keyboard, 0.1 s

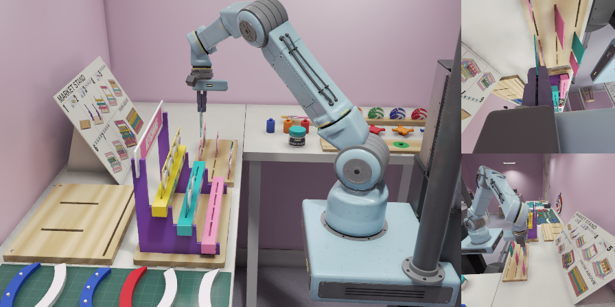R -86 515 1382, -1 97 -26, 100 0 -5, 1. Base. Camera 1498, 0 44 90, 100 0 0

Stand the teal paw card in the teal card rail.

> d2 r7 s19 x1
